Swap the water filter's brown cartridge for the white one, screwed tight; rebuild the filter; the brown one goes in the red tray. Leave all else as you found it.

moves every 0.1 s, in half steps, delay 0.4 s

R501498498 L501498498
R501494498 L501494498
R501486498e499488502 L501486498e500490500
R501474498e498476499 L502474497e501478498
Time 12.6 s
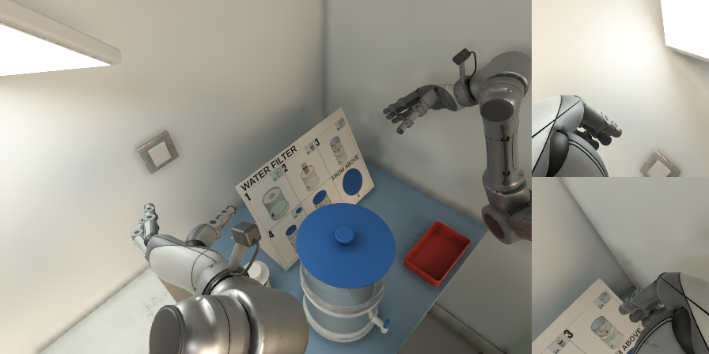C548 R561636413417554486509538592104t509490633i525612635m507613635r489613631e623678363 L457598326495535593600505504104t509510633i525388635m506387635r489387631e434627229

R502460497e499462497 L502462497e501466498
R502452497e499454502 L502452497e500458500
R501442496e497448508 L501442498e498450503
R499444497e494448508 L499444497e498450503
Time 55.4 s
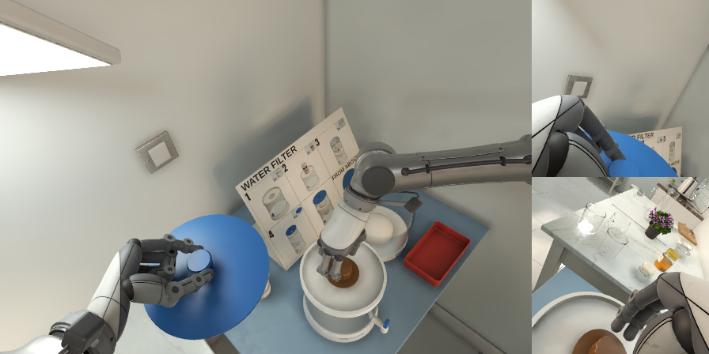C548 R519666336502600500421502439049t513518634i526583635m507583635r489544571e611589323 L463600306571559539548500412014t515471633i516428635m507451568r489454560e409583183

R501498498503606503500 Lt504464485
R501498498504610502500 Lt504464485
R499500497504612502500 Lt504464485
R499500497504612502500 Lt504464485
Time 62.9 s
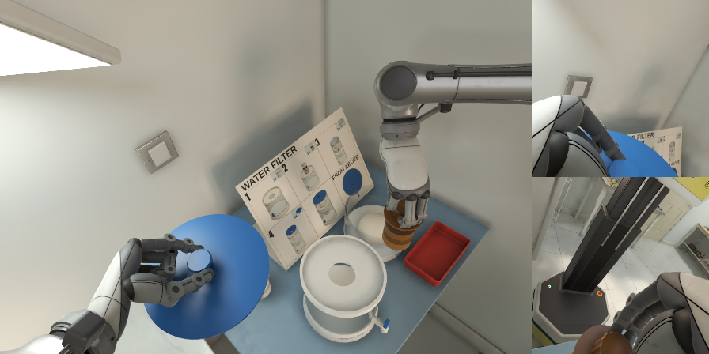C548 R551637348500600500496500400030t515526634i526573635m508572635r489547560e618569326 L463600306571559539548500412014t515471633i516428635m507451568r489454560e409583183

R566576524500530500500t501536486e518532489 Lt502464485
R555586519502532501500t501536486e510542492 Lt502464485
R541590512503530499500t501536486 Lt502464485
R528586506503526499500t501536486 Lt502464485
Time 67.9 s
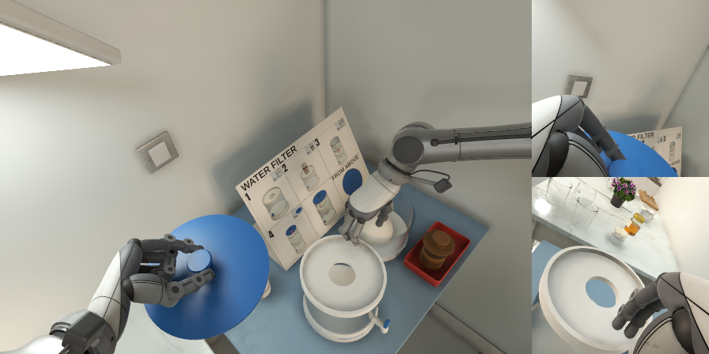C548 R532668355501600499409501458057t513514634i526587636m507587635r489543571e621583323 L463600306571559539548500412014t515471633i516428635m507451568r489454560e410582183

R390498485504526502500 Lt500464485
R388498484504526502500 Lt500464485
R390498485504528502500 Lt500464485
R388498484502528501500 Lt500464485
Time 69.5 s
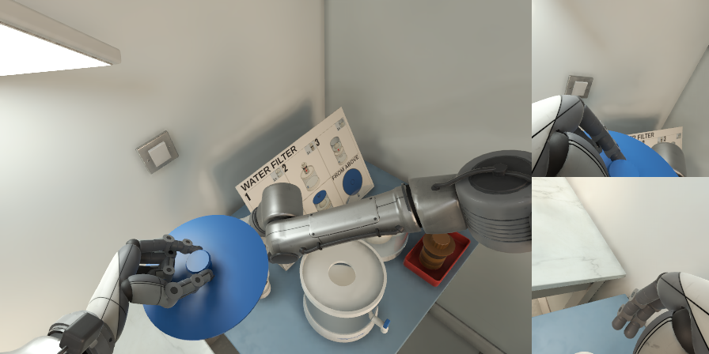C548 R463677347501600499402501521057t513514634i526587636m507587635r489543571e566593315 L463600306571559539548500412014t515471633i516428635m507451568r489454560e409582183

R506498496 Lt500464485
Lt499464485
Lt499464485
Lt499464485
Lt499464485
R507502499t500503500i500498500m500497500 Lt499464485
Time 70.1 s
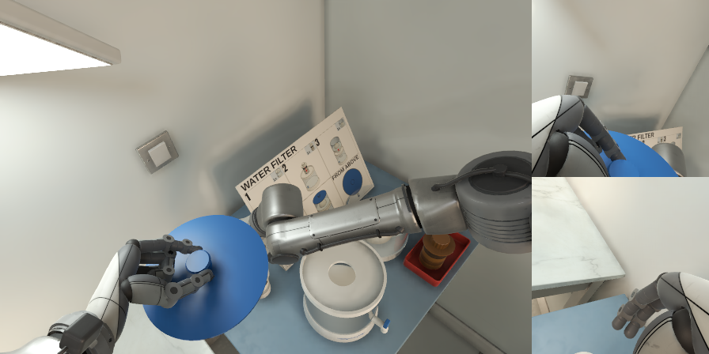C548 R463677347500600500402500521057t513514634i526587636m507587635r489543571e566593315 L463600306571558539548500412014t515471633i516428635m507451568r489454560e409582183

R514520502t501505500i500495500m500495500 Lt499464485
R521540503t501505500i500495500m500495500 Lt499464485
R515556500t501504500i500494500m500495500 Lt499464485
R507560499t501504500i500494500m500495500 Lt499464485
R502554496i500494500m500495500 Lt499464485
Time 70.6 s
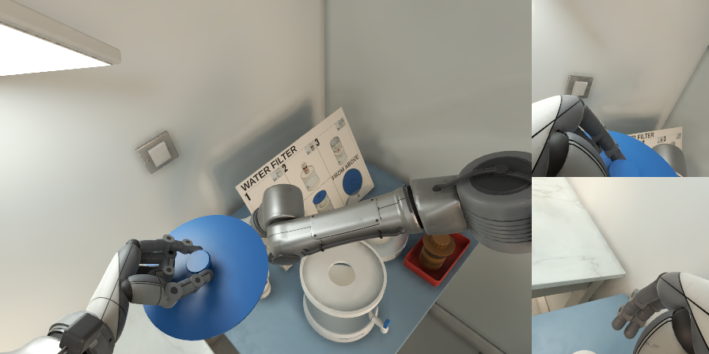C548 R464678347500600500402500521054t513515634i526586636m507586635r489543571e566593315 L463600306571558539548500412014t515471633i516428635m507451568r489454560e409582183

R502536496t501504500i500494500m500495500 Lt499464485
R504518495t501504500i500499500m500495500 Lt499464485
Rm500495500 Lt499464485
Rt500500501m500499500 Lt499464485
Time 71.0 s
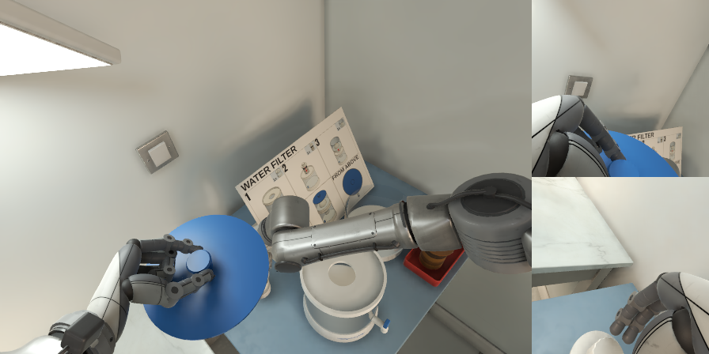C548 R466689348500600500402500521041t514521634i526578636m507579635r489543571e564600312 L463600306571559539548500412014t515471633i516428635m507451568r489454560e409582183

Rt501510498i499492498m500495498r500500499 Lt499464485
Rt502525493i498485496m499488495r500500497 Lt499464485
Rt504537486i498479494m499482492 Lt499464485
Rt504537486m499482493r500500497 Lt499464485
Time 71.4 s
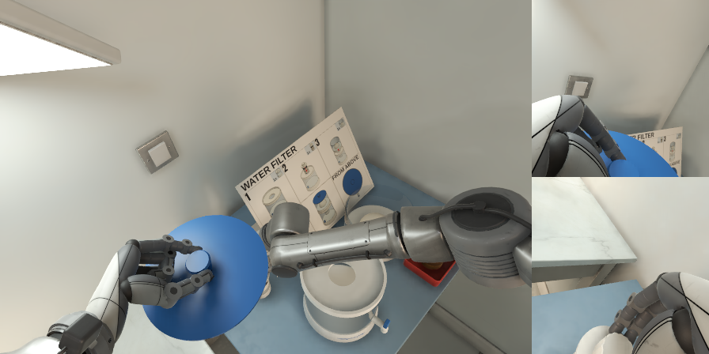C548 R466693348500600500402500521035t514524634i526576636m507574636r489543571e561603309 L463600306571558539548500412014t515471633i516428635m507451568r489454560e409582183

R504494495t503532489m500483494r500500497 Lt499464485
Rt502525492i497484496m500486495r500500497e493492497 Lt499464485
Rt502526492r500500497 Lt499464485
Rt502527492r500501497 Lt499464485
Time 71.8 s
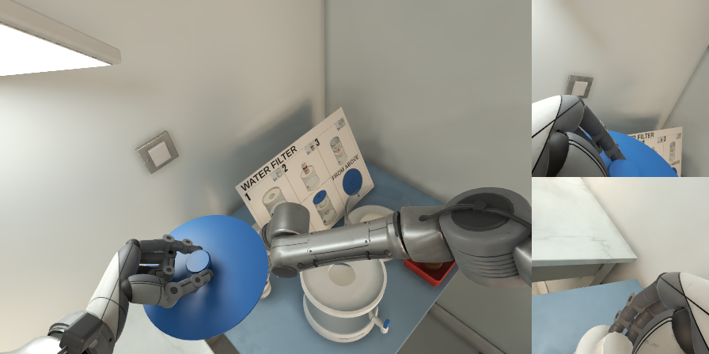C548 R466694348500600500402500521031t515527634i526574635m506573635r489543569e561603309 L463600306571558539548500412014t515471633i516428635m507451568r489454560e409582183

Rt502527492r500501497 Lt499464485
R506482496500498500500t502527491r500501497 Lt499464485
R506464496500496500500t502527491 Lt499464485
R505444498500486500500t502530490i498483495m499486494r500501498 Lt499464485
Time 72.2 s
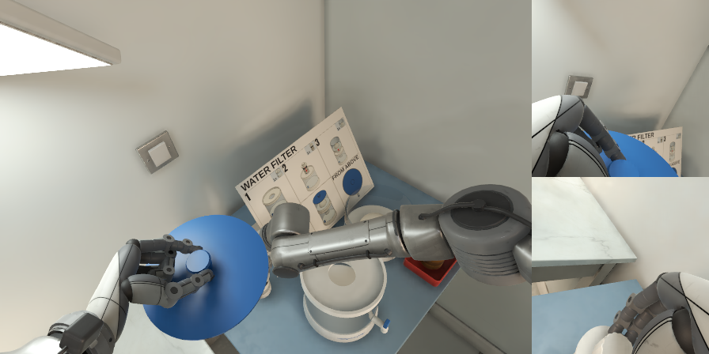C548 R466693348500600500402500521031t515526634i526574636m507573635r489543565e561602309 L463600306571558539548500412014t515471633i516428635m507451568r489454560e409582183

R503428497500474500500t502528491i498484495m499487495 Lt499464485
R503416497500466500500t503532489i497482495m500485494r500502499 Lt499464485
R504410495500462500500t503535487i497480494m500483493 Lt499464485
R507408494499458502500t503538485i497479493m500482492 Lt499464485
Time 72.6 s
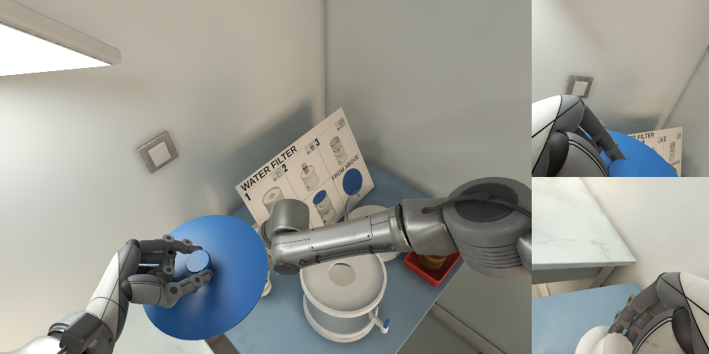C548 R466690348500600500402500519031t515526634i526574636m507573635r489545561e562600311 L463600306571558539548500412014t515471633i516428635m507451568r489454560e409582183

R510410493497458501500t503538485 Lt499464485
R514416493498458499500t503537485 Lt498464485
R519422493498458499500t503537485e485466504 Lt498464485
R523426493498458499500t503537485e480466504 Lt498464485
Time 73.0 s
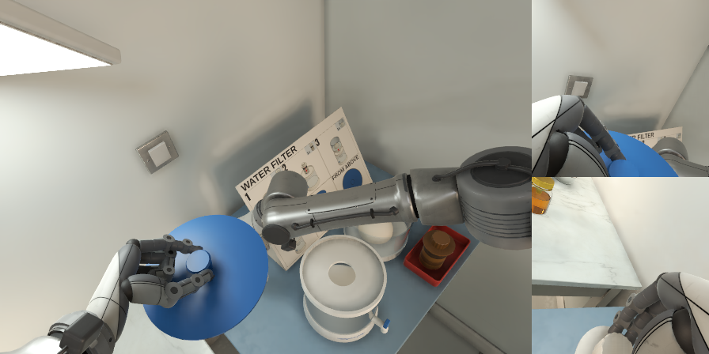C548 R466674348500600501400500495031t515526634i526574636m507573635r489547560e565591316 L463600306571558539548500412014t515471633i516428635m507451568r489454560e409582183

R526430492498458499500t503537486 Lt498464485
R531436490498458499500t503537486 Lt498464485
R535440490498458499500t503537486 Lt498464485
R543446489498458499500t503537486 Lt498464485
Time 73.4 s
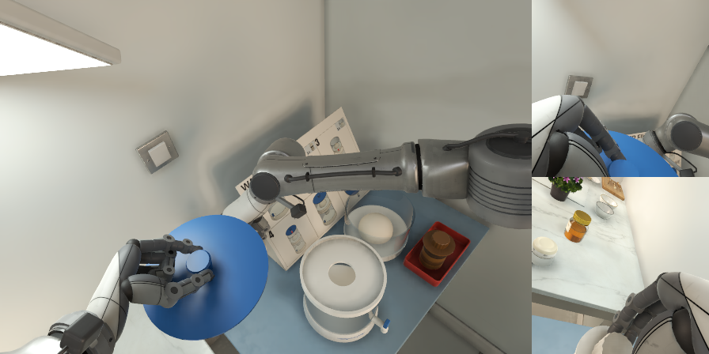C548 R469658347500600501406500466030t515527634i527574636m507573635r489547560e567584319 L463600306571558539548500412014t515471633i516428635m507451568r489454560e409582183

R545450488498458499500t504537486 Lt498464485
R550456488498458499500t504537486 Lt498464485
R552460487498458499500t504537486 Lt498464485i506535485
R558466485499458497500t504537486e505480504 Lt498464485
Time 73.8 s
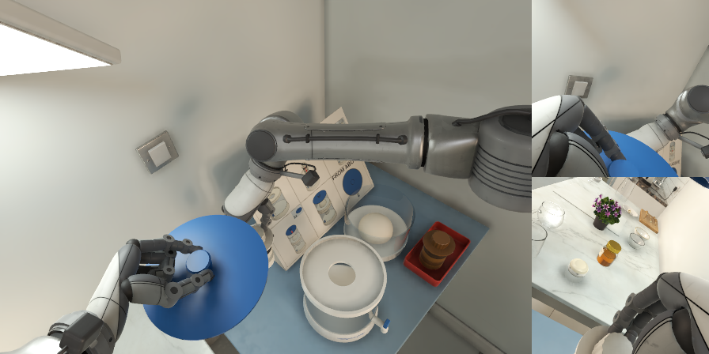C548 R474646346500600501420500440030t515527634i527574636m507573635r489547560e567579320 L463600306571558539548500412014t515471633i516428635m507451568r489454560e409582183

R562470484499458497500t504537486e511480505 Lt498464485
R567474482498458499500t504537486m499482493e516490507 Lt498464485
R572480482498458499500t504537486e525494507 Lt498464485
R577486480498458499500t504537486e529496509 Lt498464485
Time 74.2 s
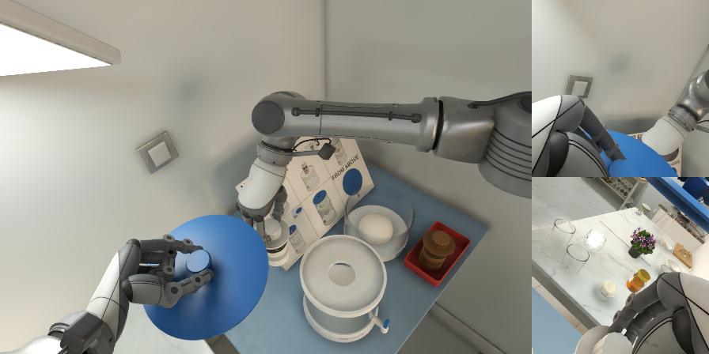C548 R484639344499600501441500419030t515527634i527574636m507573635r489547560e571575322 L463600306571558539548500412014t515471633i517429635m507451568r489454560e410582183

R580490479498458499500t504537486e536496508 Lt498464485i505534485
R582492478499460497500t504537486e539500507 Lt498464485
R584496479499460497500t504537486e539498507 Lt498464485
R573506480498460499500t504537486 Lt498464485
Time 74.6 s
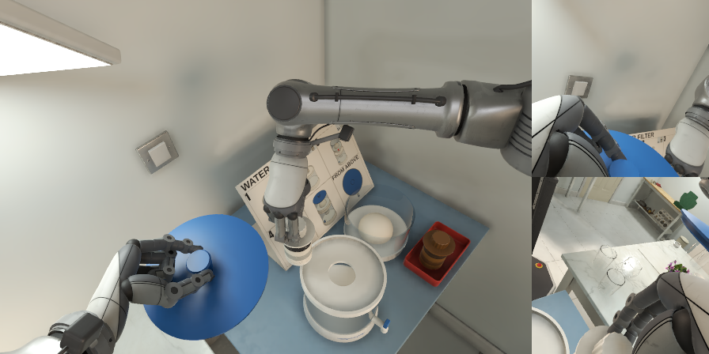C548 R497634340499600501467501406030t515527634i527574636m507573635r489547560e578572325 L463600306571558539548500412014t515471633i517428635m507451568r489454560e409582183

R555520486498462499500t504537486 Lt498464485
R531530490499468497500t504537486 Lt498464485
R513534495499474497500t504537486 Lt499464485
R503526497499484497500t504537486 Lt499464485
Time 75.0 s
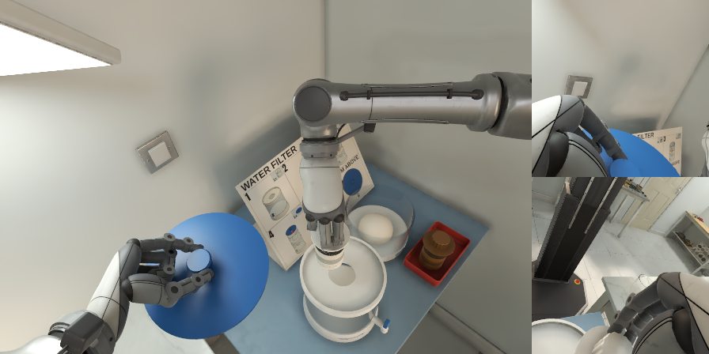C548 R514634337499600501495501400030t515527634i527574636m507573635r489547560e589571327 L463600306571559539548500412014t515471633i518428635m507451568r489454560e410582183

Rt504537486i496478493 Lt499464485
R503498497t504537486 Lt499464485
Rt504537486 Lt499464485
Rt504537486 Lt499464485
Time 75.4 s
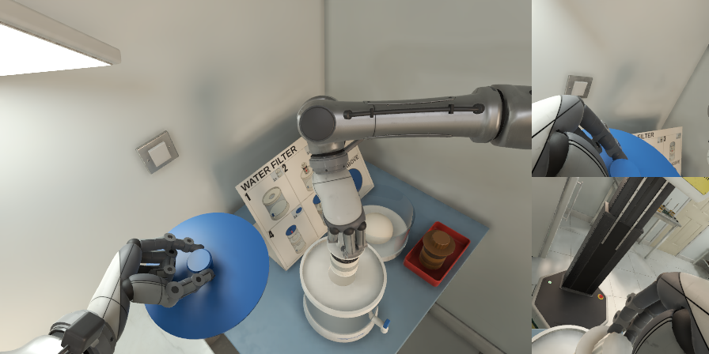C548 R519640335500600500516500401030t515527634i527574636m507573635r489547560e590574326 L463600306571559539548500412014t515471633i518428635m507451568r489454560e409582183

R501506498t504537486 Lt499464485
R499520497t504537486 Lt499464485
R499528497t504537486 Lt499464485
R501528498t504537486 Lt499464485
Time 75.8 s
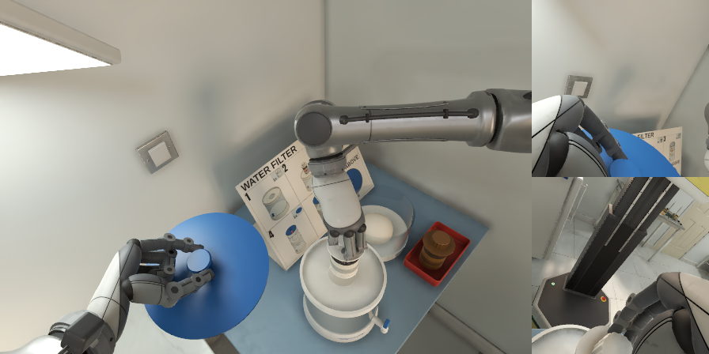C548 R519641335500600500517500401030t515527634i526574636m507573635r489547560e589575326 L463600306571559539548500412014t515471633i518428635m507451568r489454560e409582183

R502524496t504537486 Lt500464485
R503520497t504537486 Lt500464485
R503518497t504537486 Lt500464485
R502518496t504537486e486506496 Lt500464485
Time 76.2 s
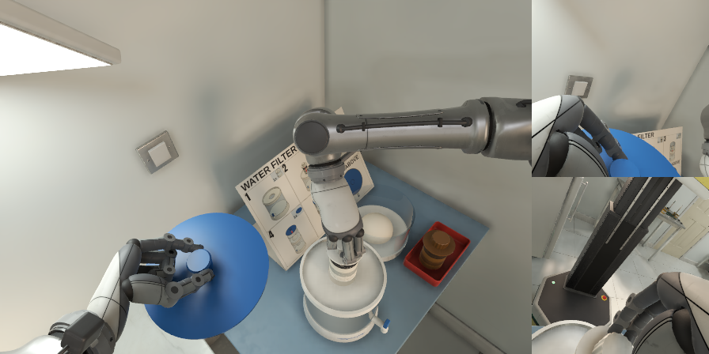C548 R518646335501600500517500401030t515526634i526574636m507573635r489547560e588577326 L463600306571559539548500412014t515471633i518428635m507451568r489454560e409582183

R502518496t504537486 Lt500464485
R501518498t504537486 Lt500464485
R502528496t504537486 Lt500464485
R502542496t504537486 Lt500464485
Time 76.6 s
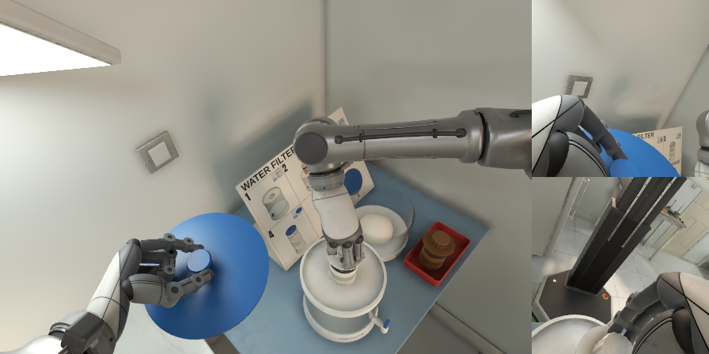C548 R519651335501600500517500401030t515526634i526574636m507573635r489547560e587580325 L463600306571559539548500412014t515471633i518428635m507451568r489454560e409582183

R503554497t504537486 Lt500464485
R502560496t504537486 Lt500464485
R502554496t504537486 Lt500464485
R502542495t504537486 Lt501464485
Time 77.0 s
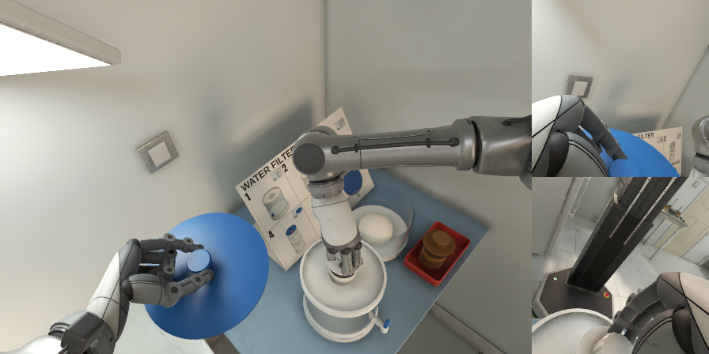C548 R518657335501600500517500401030t515526634i526574636m507573635r489547560e586582324 L463600306571559539548500412014t515471633i518428635m507451568r489454560e409582183

R503522497t504537486 Lt501464485
Rt504537486 Lt501464485
R503500497t504538485 Lt501464485
Rt504538485 Lt501464485
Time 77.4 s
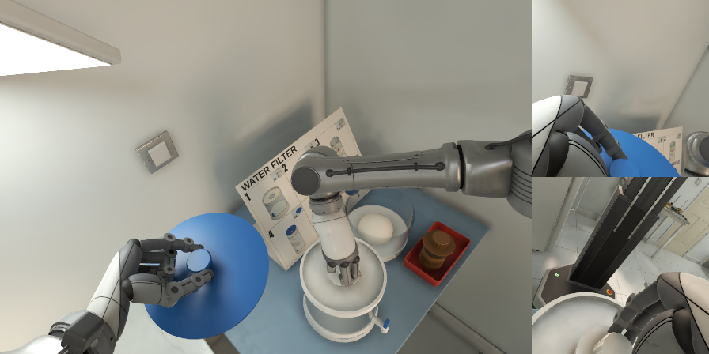C548 R518669335501600500517500401030t515526634i526574636m507573635r489547560e583589322 L463600306571559539548500412014t515471633i518428635m507451568r489454560e409582183

Rt504538485 Lt501464485
R503500497499506502500t504538485 Lt501464485
R503500497499518502500t505538485e505498502 Lt501464485
R503502497500550500500t505538485 Lt501464485
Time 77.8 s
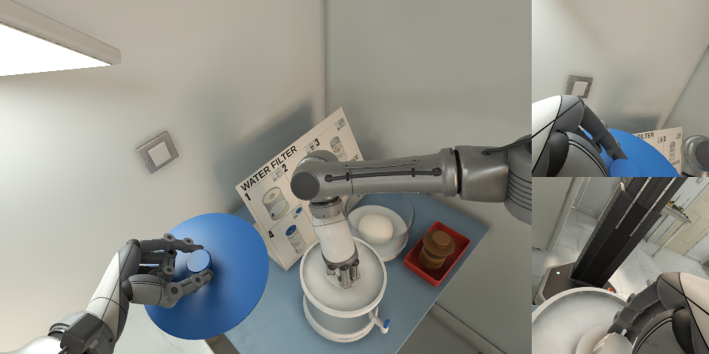C548 R518671335501600500517500401030t515526634i526573636m507572635r489547560e582591321 L463600306571559539548500412014t515471633i518428635m507451568r489454560e409582183

R503502497502586501500t505538485 Lt501464485
R503502497502610501500t505538485e605510506 Lt501464485
R505504498499618502500t505538485i496479493 Lt502464485
R504504500499618502500t505538485e611498498 Lt502464485
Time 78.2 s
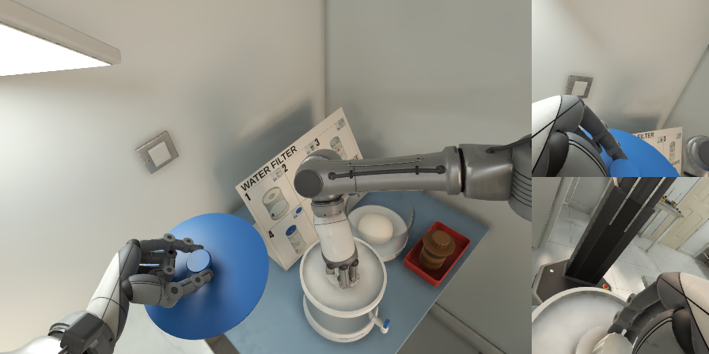C548 R518671335500600500508500400030t515526634i526573636m507572635r489547560e583591321 L463600306571558539548500412014t515470633i518428635m507451568r489454560e410582183

R504504500501616503500t505538485 Lt502464485
R504506500501610503500t505538485 Lt502464485
R503506497500602504500t505538485e575530475 Lt502464485
R502506496498596504500t505538485e565592449 Lt502464485
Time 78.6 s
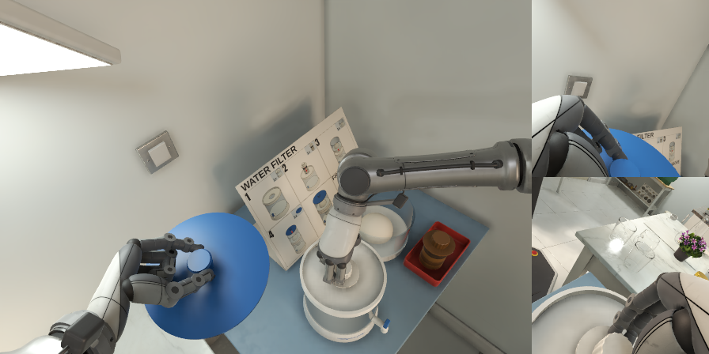C548 R518671335501600501438501422030t515526634i526573636m507572635r489547560e602591323 L463600306571559539548500412014t515470633i518428635m507451568r489454560e410582183

R502506496501602503500t505538485e549644421 Lt502464485
R503504497502610501500t505538485m499483493 Lt502464485
R503504497502616501500t504538485m499482492 Lt502464485
R503504499502618501500t504538486 Lt502464485
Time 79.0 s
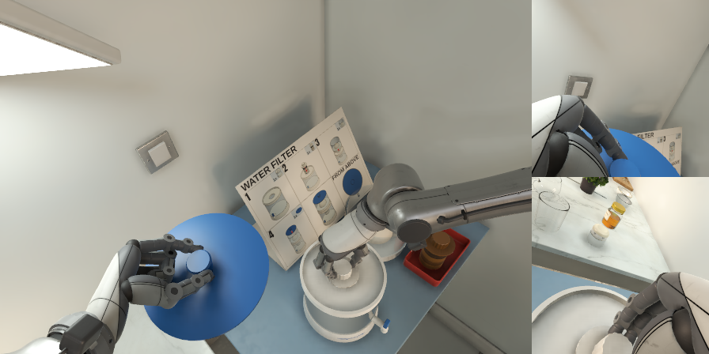C548 R518671335501600500401501485030t515526634i526573636m507572635r489547560e621591320 L463600306571558539548500412014t515470633i518428635m507451568r489454560e410583183

R503504499502620501500t504538485 Lt503464485
R505504498503620499500t504538485 Lt503464485
R503502497503620499500t504538485 Lt503464485
R503502497503612499500t504538485 Lt503464485
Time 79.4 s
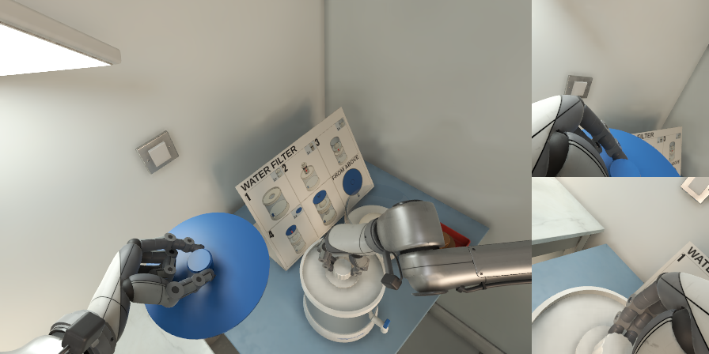C548 R518671335500600499418501558030t515526634i526573636m507572635r489547560e627617305 L463600306571559539548500412014t515470633i518428635m507451568r489454560e410583183

R503502497503574499500t504538485 Lt503464485
Rt504538485 Lt503464485
R504502500501506498500t504538485 Lt503464485
Rt504538485 Lt503464485
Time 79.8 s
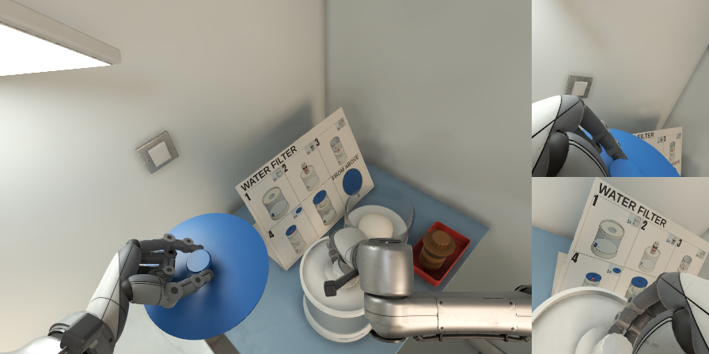C548 R519671335499600499489500599031t514526634i526573636m507572635r489547560e610636291 L463600306571559539548500412014t515470633i518428635m507451568r489454560e410583183

Rt503529491i498484495m499487495 Lt503464485
R503502499501498498500t501510498i499495499m500495499 Lt503464485
R503500499501496498500t500499500i500501500m501500500 Lt503464485
R503498499500494500500m500501500 Lt504464485
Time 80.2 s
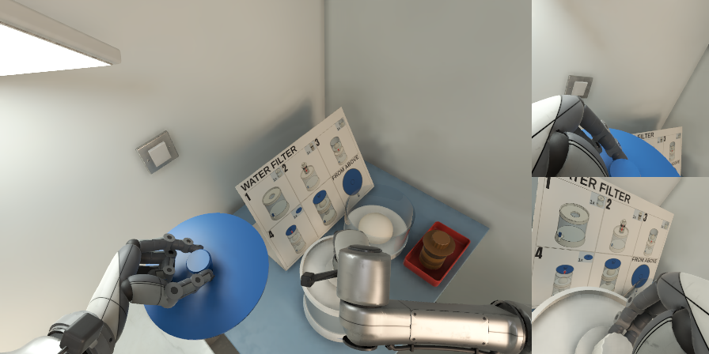C548 R519671335499600500511500599030t515526634i526573636m507572635r489547560e600640286 L463600306571558539548500412014t515470633i518428635m507451568r489454560e410583183

R503496499500490500500i500501500 Lt504464485
R503490499500486500500t500500499m500501500 Lt504464485
R503480499500480500500t500498500i499503500m500503500 Lt504464485
R503472499499470502500t499495500i499506500m500507500r500499503e529478524 Lt504464485
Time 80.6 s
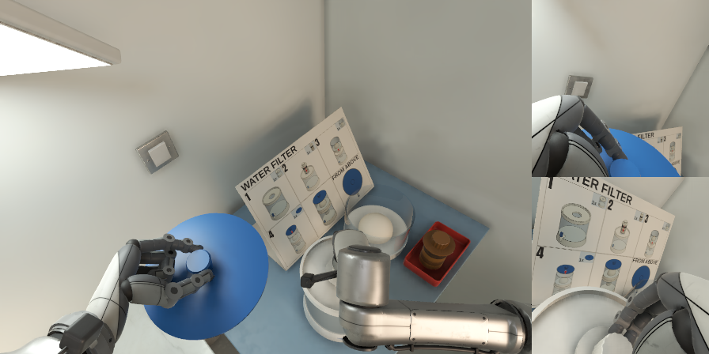C548 R519671335500600501509499600034t514524634i526575636m508573635r489547560e600640287 L463600306571558539548500412014t515470633i518428635m507451568r489454560e410583183

R503472499499458502500t499494500i500508499m500508499r500497506e541472530 Lt504464485
R504482500500432500500t499496501i500505500m500506500r500497507e567462537 Lt504464485
R503492499500406500500t500499500r500498507e587448546 Lt504464485
R504498500497392501500t500501500e592430553 Lt504464485
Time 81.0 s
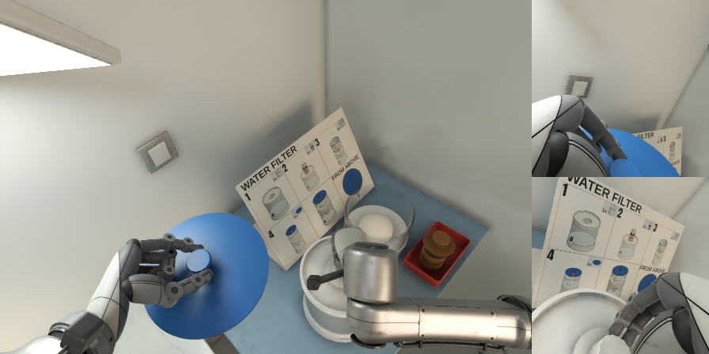C548 R519669335500600500497500600038t514522634i526577636m507576635r489547560e603639288 L463600306571558539548500412014t515470633i518428635m507451568r489454560e410583183

R504498500497390501500r500500503 Lt504464485
R503496499497388503500 Lt504464485
R503496499498388504500 Lt505464485
R503496499497392503500 Lt505464485
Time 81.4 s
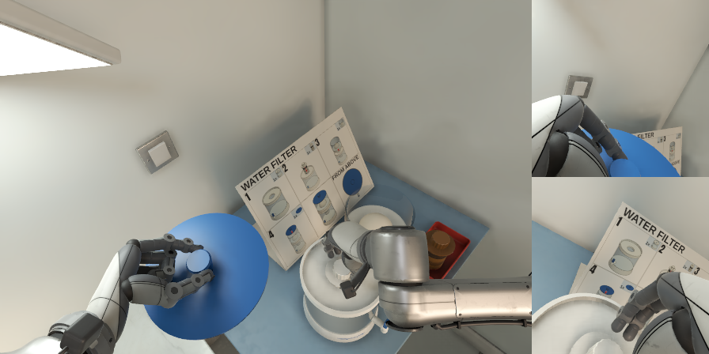C548 R519666335501600501447500585050t513517634i525583636m507583635r489543569e616631295 L463600306571558539548500412014t515470633i518428635m507451568r489454560e410583183

R504496502497396503500 Lt505464485
R503494503497396501500 Lt505464485
R502494501497394501500 Lt505464485
R499494497496392500500 Lt505463485
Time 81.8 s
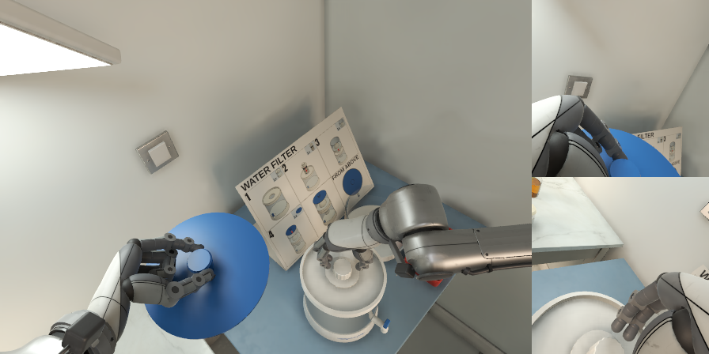C548 R519667335502600501402501522049t513518634i525583636m507583635r489543571e628613308 L463600306571559539548500412014t515470633i518428635m507451568r489454560e410583183

R498494495496390500500 Lt505463485
R498494495496388500500 Lt505464485
R498494495498388499500 Lt505464485
R500496496499388497500 Lt505464485
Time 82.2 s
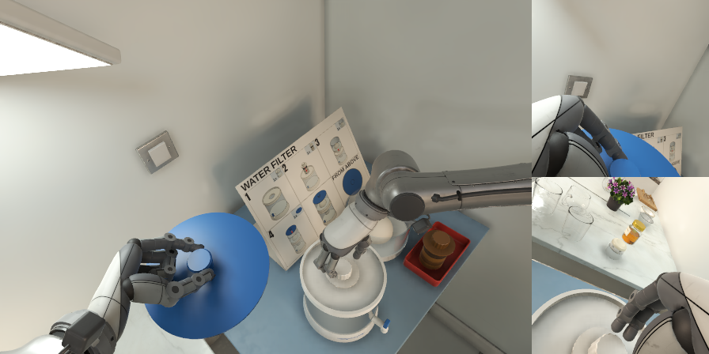C548 R520667336501600502413501451049t513518634i525583636m507583635r489543571e621596319 L463600306571559539548500412014t515470633i518428635m507451568r489454560e410583183

R500496496500392496500 Lt505464485
R501496498500424496500 Lt506464485
Lt506464485
R505498498501492498500 Lt506464485
